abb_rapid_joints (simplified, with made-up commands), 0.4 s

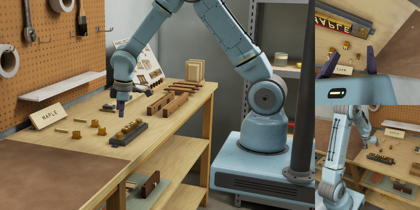R joints 0 33 7 112 -17 36 -29, 546 46 121, 9 1 -100, -53 85 -4, 72. Torso joints 539. Base. Camera -49 1279 551, 33 -90 -28, -94 -35 1
MoveAbsJ [0.0,32.7,7.2,111.5,-17.0,36.2,-29.0], v10, fine, tool0;
g_MoveTo 71.5;
Set_torso [539.1];
Set_base [0.0,0.0,0.0];

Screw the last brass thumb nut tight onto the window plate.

MoveAbsJ [0.3,21.1,6.7,123.4,-13.2,16.9,-22.6], v150, fine, tool0;
Set_base [0.0,-0.1,0.0];
